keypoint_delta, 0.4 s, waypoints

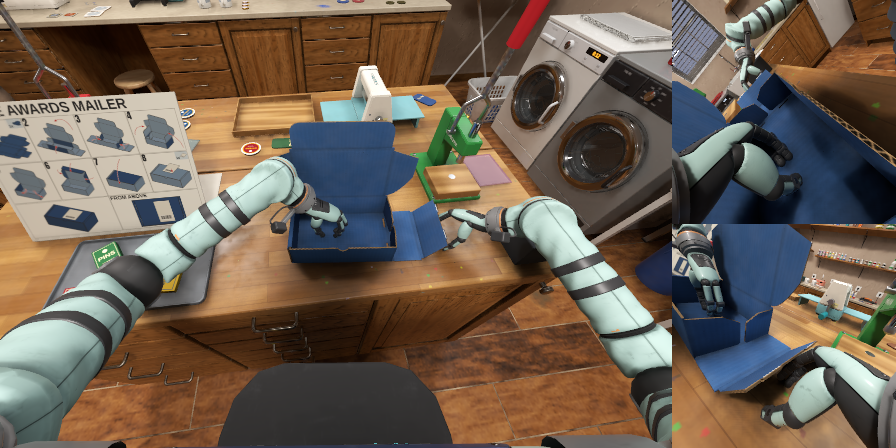R 247 516 338, -46 87 -18, -36 0 93, 36, tips 13 15 105, 18 64 105, 4 62 103. L -18 517 353, 0 100 0, -100 0 -10, 20, tips 13 -25 104, 18 -56 105, 4 -58 105. Base. Head -1 49. Camera 531, 0 80 59, 100 0 0

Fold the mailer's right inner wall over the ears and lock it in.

R474474500507504497497500503t500499500i500501500m500503501 L498508498495500503504501503t499503501i500498500m500499500 B501499500 E499500
